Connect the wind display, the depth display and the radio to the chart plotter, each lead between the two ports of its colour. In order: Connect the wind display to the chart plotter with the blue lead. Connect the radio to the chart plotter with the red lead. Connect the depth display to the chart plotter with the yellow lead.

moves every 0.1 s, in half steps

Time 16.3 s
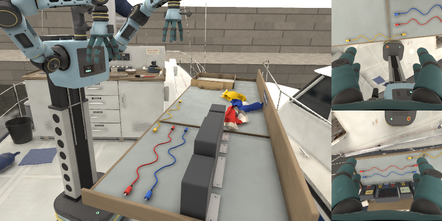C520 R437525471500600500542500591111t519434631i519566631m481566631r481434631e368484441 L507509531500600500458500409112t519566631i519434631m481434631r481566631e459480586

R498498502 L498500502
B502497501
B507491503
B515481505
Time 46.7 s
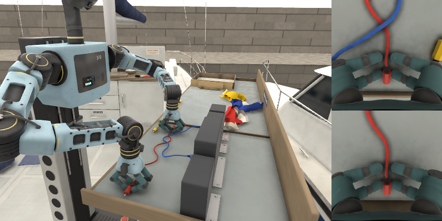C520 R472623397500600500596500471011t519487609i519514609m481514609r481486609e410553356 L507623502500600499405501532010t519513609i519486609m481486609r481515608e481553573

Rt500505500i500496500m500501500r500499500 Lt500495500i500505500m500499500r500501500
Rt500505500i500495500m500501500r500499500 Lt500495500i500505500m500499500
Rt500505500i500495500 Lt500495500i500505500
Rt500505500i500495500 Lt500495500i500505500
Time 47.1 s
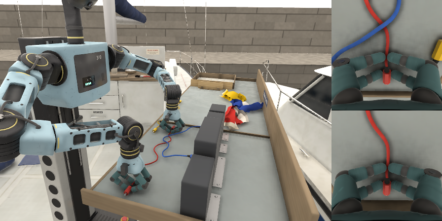C520 R472623397500600500596500471001t519493609i519510609m481515609r481485609e410553356 L507623502500600499405501532001t519508609i519490609m481485609r481515609e481553573

Rt500505500i500495500 Lt500495500i500505500
Rt500503497i500494496m500494497r500506497 Lt500496497i500506496m500506497r500494497
Rt500510490i500483485m500483487r500517487 Lt500489490i500517485m500518487r500483488
Rt500516483i500476474m500476477r500524477 Lt500484482i500524473m500524476r500476477
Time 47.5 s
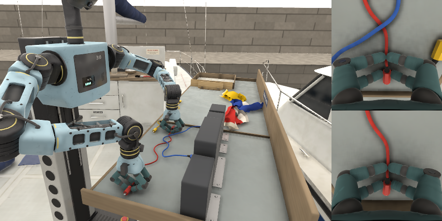C520 R472623397500600500596500471000t519494609i519510609m481514608r481487608e410553356 L506623502500600499405501532000t519506610i519491610m481487608r481514608e481553573

R498500500t500517482i500475472m500476474r500524475 L498500500t500483482i500525471m500524474r500476475
R496486501t500515485i500477474 L498486500i500522474m500523475
R498472500 L498470500t500485486i500521476m500523476
R498454500r500522476 L498454500
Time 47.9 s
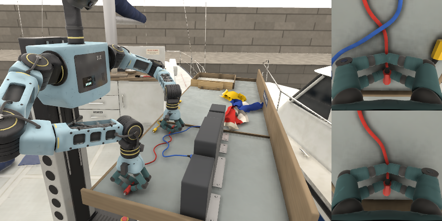C520 R472623397500600500596500471000t519495607i519506608m481513608r481489607e409552356 L507623502500600500405500532000t519504607i519495607m481489607r481513607e481553573

R498446500 L498446500
R498456500 L498456500
R498472500 L498472500
hold
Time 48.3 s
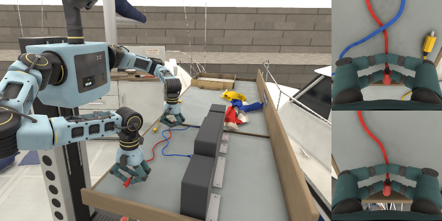C520 R472615397500600500596500471000t519495607i519506608m481513608r481489607e409550355 L506615502501600499405501532000t519504607i519495607m481489607r481513607e481551574

hold
hold
hold
R507488496500476500500 L501488477500524500500
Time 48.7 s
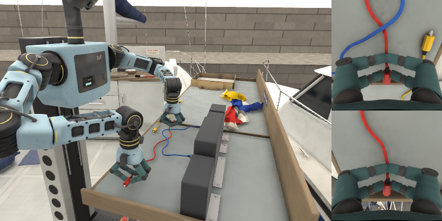C520 R472615397500600500596500471000t519496607i519506608m481513608r481489607e409550355 L506615502500600500405500532000t519504607i519495607m481489607r481513607e481550574

R517478494500454500500e514486499 L504478454502546500500
R526468490500432500500 L507468431502564500500
R528464489500424500500 L509464422502572498500e546496434
R530464489500420498500 L508464418500576498500e545494428
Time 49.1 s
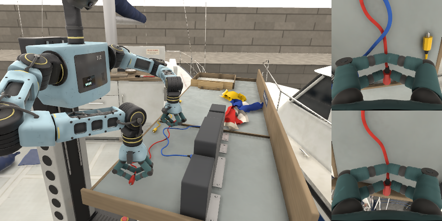C520 R476611395500600500600500499000t519496607i519506608m481513608r481489607e411548355 L508611494500600500417500556000t519504607i519495607m481489607r481513607e486551567

R528466489500420498500 L508464418500576498500
R528472489500420498500 L506470421500576498500
R530478489500420500500 L508478418500576498500
R530488489500420500500 L507490416500576498500
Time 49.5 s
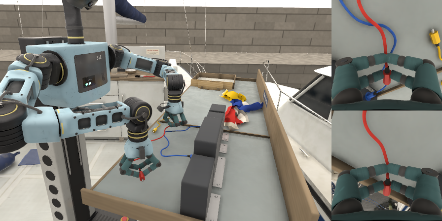C520 R480607394500600500592500540000t519496607i519506608m481513608r481489607e414546355 L509606481501600500446501584000t519504607i519495607m481489607r481513607e492550556

R532496488498420500500 L507498416502576498500
R530502487498420498500 L507502416502576498500
R530506489500420498500 L507504416500578498500
R530506489500420498500 L508506418500578498500
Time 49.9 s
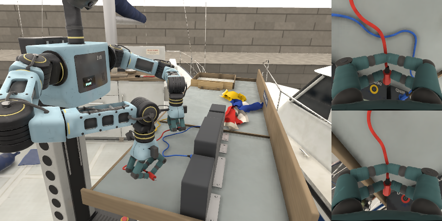C520 R485606391500600500567500574000t519496607i519506608m481513608r481489607e417546356 L510606468502600500483500599000t519504607i519495607m481489607r481513607e496550543

R530508489500420498500 L508508418500576498500
R532508488500428498500 L510510418500566498500
R534514488500440498500 L514512419500556498500
R542524486500460500500 L525524431500536498500
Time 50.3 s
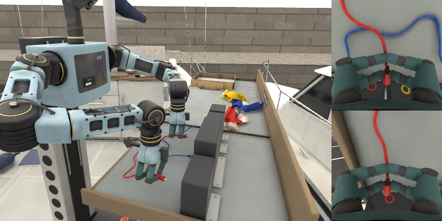C520 R490608389501600500534499594000t519496607i519506608m481513608r481489607e420547357 L512608455502600500520500598000t519504607i519495607m481489607r481513607e497550531

R548536485 L535536447
R546540485e538510522 L539540464500508498500
R537536490498498498500 L534536480
R523522495 L522524491
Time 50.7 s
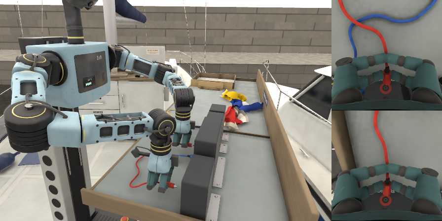C520 R497614387500600501525499597000t519496607i519506607m481513608r481489607e426549360 L517614448502600500529499596000t519504607i519495607m481489607r481513607e495552521

L512512497
R504502501
hold
hold
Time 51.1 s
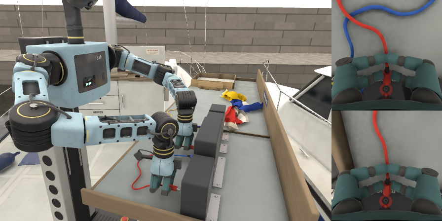C520 R499615386501600500525500597000t519496607i519506607m481513608r481489607e427549361 L519615447503600500529500596000t519504607i519495607m481489607r481513607e495552520

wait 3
L497500505
R497498503
hold
hold
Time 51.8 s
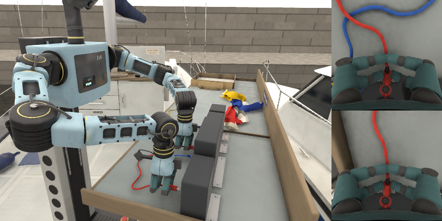C520 R499615387501600500525500597000t519496607i519506607m481513608r481489607e427549361 L519615447503600500529500596000t519504607i519495607m481489607r481513607e495552521

R498498502
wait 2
R502498502 L502498500498500502500
R506498499 L505498497
R515498494 L515498493499500504500
R525498492 L522498491
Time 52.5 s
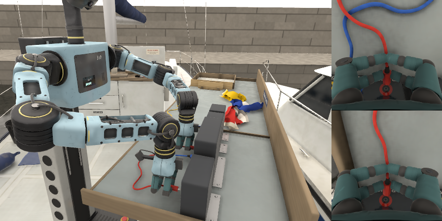C520 R500615386501600500525500597000t519496607i519506607m481513608r481489607e427549362 L520615447501600499529500596000t519504607i519495607m481489607r481513607e495552520

R533498490 L530498489
R535498490 L535498490
R533498492 L533498490
R527498494 L529498493
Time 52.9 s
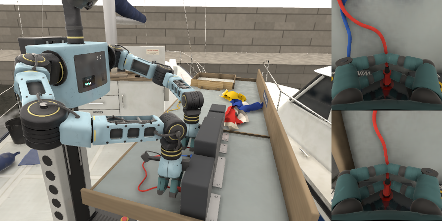C520 R504615384501600500525500597000t519496607i519506607m481513608r481489607e431549364 L524615445500600499529501596000t519504607i519495607m481489607r481513607e494551515

R525498494 L525500494
R519500496 L519502496
L516502496
L512500497
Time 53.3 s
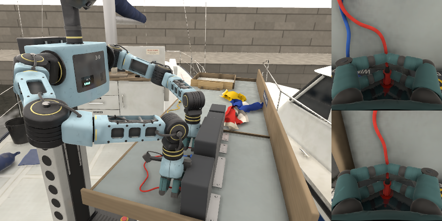C520 R506615384501600500525500597000t519496607i519506607m481513608r481489607e433549365 L526615445501600499529501596000t519504607i519495607m481489607r481513607e494551513

R514500499 L516500496
R516500496
R518500496 L518500496
hold
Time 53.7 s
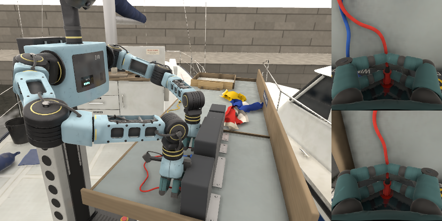C520 R506615384502600499525500597000t519496607i519506607m481513608r481489607e433550365 L526615445501600499529501596000t519504607i519495607m481489607r481513607e494551513

hold
hold
R512500499i500479475m500477475 L510500498t500486486i500521477
R506500501t500508491i500485483m500482483r500517484 L504500501t500492491i500515485m500517484r500482483
R504500501t500495499i500500496m500495495r500503496 L502500502t500505499i500499497m500503496r500495496
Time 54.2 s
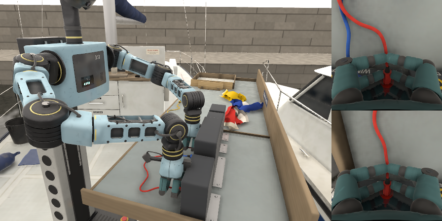C520 R506615384502600499525500597000t519495606i519506607m481513608r481488607e433550365 L526615445501600499529501596000t519505607i519495607m481489608r481513608e494551514

Rt500485502i500513501m500507501r500492501 L500500502t500515502i500486502m500492501r500506501
R502498502t500484503i500516503m500509502r500491502 Lt500516503i500484503m500490502r500508502
R498494502t500487503i500516503m500509502r500491502 L499494504t500516503i500485503m500489502r500508502
R484464510t500495501i500507501m500505501r500495501 L489466515t500512502i500493501m500495501
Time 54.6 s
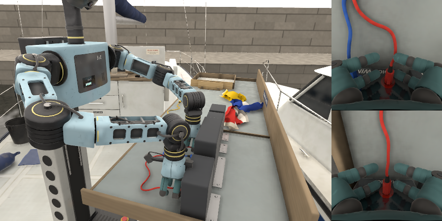C520 R507615384501600500525500597024t519479609i519519609m481520609r481480609e433549365 L526615444501600499529501596021t519518608i519481609m481480609r481520609e494551514

R472434519500504500500t500499500i500502500m500501500r500498500 L479436532500498500500t500510501
R463426535500520500500t500501500i500499500 L469428554500482500500t500500501r500499500
R458438551500538500500r500501500 L467438579500464500500t500496500i500501500
R454458566500558502500t500501500 L469458608500444502500
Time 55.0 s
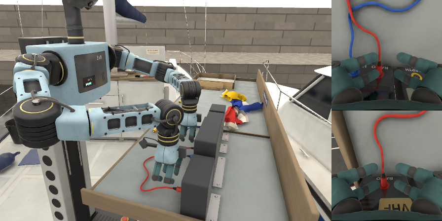C520 R502605389502600499536500593026t519479609i519521609m481521609r481479609e429547362 L522605452501600499519501598027t519523609i519479609m481479609r481521610e497549523

R452472579500572502500 L471472632500432502500
R449478590502580502500 L469478653501426504500e487500647
R445478599502582502500 L466480666501424504500e473492658
R442478604502582500500 L465478676501424504500
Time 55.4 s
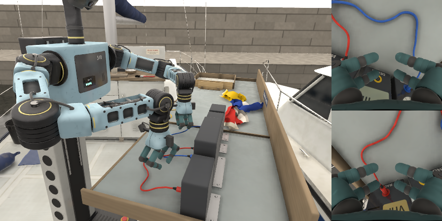C520 R495602400501600499566500575026t519479609i519521609m481521609r481479609e428548362 L519602471501600499486501599025t519521609i519479609m481479609r481521609e496549545

R438476607502580502500 L462478681500424502500
R439478608502580502500e522510517 L462478683500424502500
R439478608502580502500e527510520 L463478685503426503500
R439478608500578502500 L463478685503426503500
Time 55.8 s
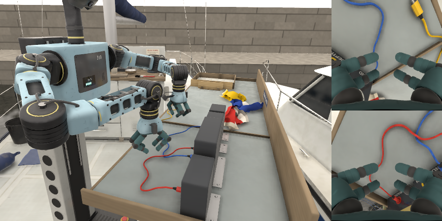C520 R485599419501600500593499537026t519479609i519521609m481521609r481479609e431549364 L513599502501600498445502584025t519521609i519479609m481479609r481521609e485546570

R438478607500578502500 L463478685503426503500
R438482605502580502500 L462482681503424503500
R441486600502582500500 L462486673500424502500
R448494588502580500500 L467492651500424502500
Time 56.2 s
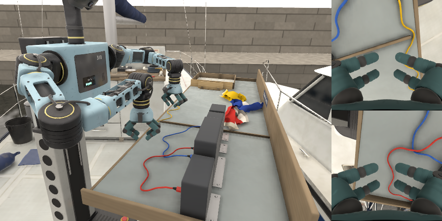C520 R477596435501600499600499496026t519479609i519521609m481521609r481479609e437552369 L509596529500600499417501556025t519521609i519479609m481479609r481521609e467537590

R455500574502574500500e533512537 L472498628502430502500
R461506564502554502500e531498530 L476504610502450502500
R466510557e529494528 L478510601
R470510548 L481510588
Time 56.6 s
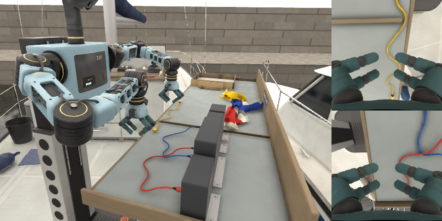C520 R471597445500600500595500468026t519479609i519521609m481521609r481479609e442553375 L505597546500600499406500533025t519521609i519479609m481479609r481521609e452528597

R474508541 L484508571
R482506527 L488504546
hold
hold
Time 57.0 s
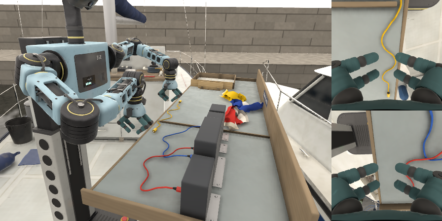C520 R469598450500600500594500467026t519479609i519521609m481521609r481479609e444554378 L504598554500600499405500532025t519521609i519479609m481479609r481521609e445524598

hold
hold
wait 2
R497500497
R497500495 L497498497
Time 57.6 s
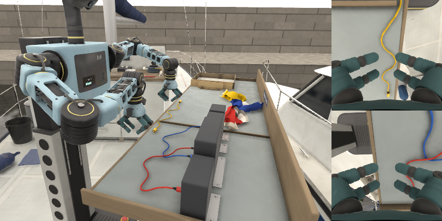C520 R469598450500600500595500467026t519479609i519521609m481521609r481479609e444554378 L504598554500600500405500533025t519521609i519479609m481479609r481521609e445523598

hold
hold
hold
hold
B500503500
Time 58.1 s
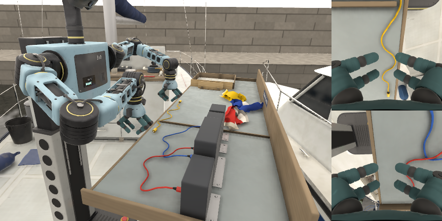C520 R469598449500600500595500467026t519479609i519521609m481521609r481479609e444554377 L504598554500600500405500533025t519521609i519479609m481479609r481521609e445523598

B500511500
B499522500
B499533500
B499543500
